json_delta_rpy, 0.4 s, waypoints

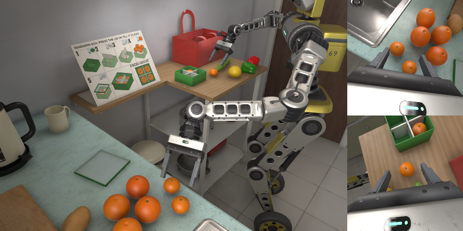R 418 -236 128, 39 49 -78, 79 -61 0, 80. L 430 707 86, 11 68 -72, 99 -17 0, 80. Base. Camera 309 1245 632, 21 -83 -51, -97 -24 0

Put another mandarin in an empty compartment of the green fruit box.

{"right": {"position": {"x": -0.2, "y": -0.1, "z": -0.6}}, "left": {"position": {"x": -1.8, "y": 11.3, "z": -0.9}, "rotation": {"roll": 0.2, "pitch": 0.2, "yaw": 1.7}}}
